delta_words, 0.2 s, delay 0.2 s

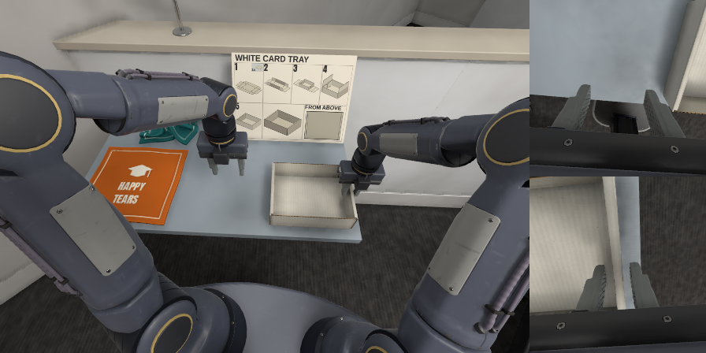R 258 632 401, 0 100 0, 100 0 -5, 26. L -97 522 398, 0 100 0, 100 0 -4, 60. Base. Camera 694, 0 81 59, 100 0 0

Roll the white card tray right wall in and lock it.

R left 8 up 28 away 2 tipaway 0 L right 0 tipaway 0 B500500500
